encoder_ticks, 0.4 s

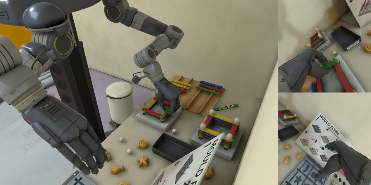R joints 99 74 -53 103 82 -91 -3, 371 -473 1053, 0 0 -100, 100 0 0, 96, tips 15 -12 123, 21 106 124, 4 106 125, -13 107 122, -28 104 102. L joints 12 62 -93 102 25 -86 80, 429 -49 843, 0 0 -100, -98 18 0, 13, tips 14 -32 125, 24 -60 126, 6 -60 125, -10 -40 65, -21 -39 58. Torso joints 546. Base. Camera 629 -660 1397, -38 72 -58, 90 43 -7
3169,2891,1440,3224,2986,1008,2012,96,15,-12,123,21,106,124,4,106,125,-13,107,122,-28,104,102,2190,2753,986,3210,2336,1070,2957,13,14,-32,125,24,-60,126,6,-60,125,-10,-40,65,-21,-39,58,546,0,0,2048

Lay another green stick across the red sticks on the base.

3170,2890,1440,3224,2986,1008,2012,96,15,-12,123,21,106,124,4,106,125,-13,107,122,-28,104,102,2190,2753,986,3210,2337,1070,2957,18,14,-29,125,24,-63,126,6,-63,125,-10,-41,65,-21,-39,58,546,0,0,2048
